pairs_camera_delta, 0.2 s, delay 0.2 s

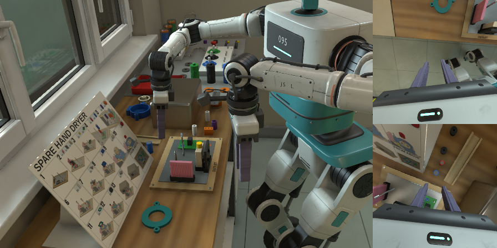R -87 25 1343, -1 87 48, -7 -48 87, 46. L 137 112 925, 8 87 49, -4 -49 87, 40. Base. Camera 764, -8 -86 -50

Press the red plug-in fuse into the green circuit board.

R: position x=-75 y=+14 z=+16 rotation rx=-1.1 ry=-12.2 rz=-2.0 | L: position x=+0 y=+0 z=+0 | base forward=+0 left=+0 turn_left=+0.0
